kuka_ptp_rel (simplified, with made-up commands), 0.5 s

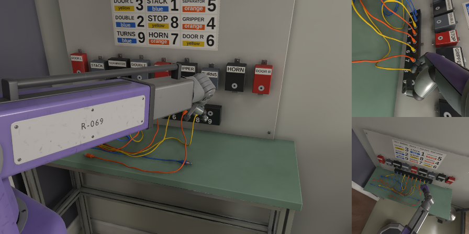R joints 4 81 144 42 -45 -107, 804 34 926, 56 -17 -81, 34 94 3, 7, tips 17 29 104, 18 66 105, 7 36 87, -9 31 78, -18 32 70. Torso joints 692. Base. Camera -33 -403 1367, 76 49 -42, 54 -84 -1

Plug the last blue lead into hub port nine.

PTP_REL {A1 -1.70, A2 -1.47, A3 -65.8, A4 -20.94, A5 12.40, A6 29.68}
GRIP(7.1)
